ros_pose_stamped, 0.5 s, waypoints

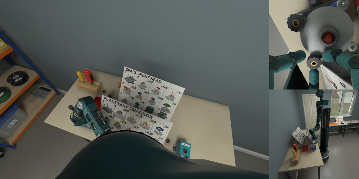R 423 223 94, 0 0 -100, 12 -99 0, 32, tips 0 -25 152, 21 12 152, -20 12 152. Base. Camera 100 -17 861, 55 -13 -82, -23 -97 0
pose: {position: {x: 0.4232, y: 0.2225, z: 0.0942}, orientation: {x: 0.998, y: 0.062, z: 0.002, w: 0.001}}
gripper: {position: 0.0322}
thumb: {thumb_x: 0.0000, thumb_y: -0.0252, thumb_z: 0.1520}
index: {index_x: 0.0211, index_y: 0.0122, index_z: 0.1516}
middle: {middle_x: -0.0205, middle_y: 0.0118, middle_z: 0.1519}
base: {forward: 0.0000, left: 0.0000, turn_left: 0.000}

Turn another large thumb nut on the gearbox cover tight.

pose: {position: {x: 0.4232, y: 0.2234, z: 0.0948}, orientation: {x: 0.960, y: 0.279, z: -0.001, w: -0.001}}
gripper: {position: 0.0340}
thumb: {thumb_x: 0.0000, thumb_y: -0.0244, thumb_z: 0.1523}
index: {index_x: 0.0213, index_y: 0.0123, index_z: 0.1528}
middle: {middle_x: -0.0225, middle_y: 0.0131, middle_z: 0.1530}
base: {forward: -0.0001, left: 0.0000, turn_left: 0.000}
